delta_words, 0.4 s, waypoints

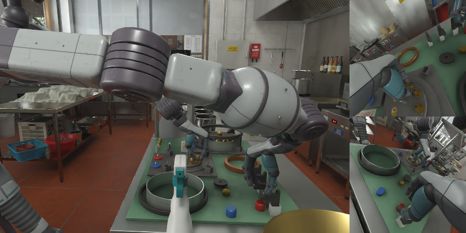R 267 369 687, 3 100 -3, -45 4 89, 45, tips 22 25 153, 30 91 155, 6 91 155. L 103 404 993, 3 100 1, -98 3 -22, 3, tips 21 -41 152, 24 -74 155, 9 -56 79. Camera 466, 0 22 97, 100 -1 0

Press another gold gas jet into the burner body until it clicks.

R down 34 near 2 tipaway 2 ccw 1 tipleft 2 open 7t498493501i500500500m500500500 L left 4 up 44 away 8 ccw 1 open 5t500505500i499494500m500502503
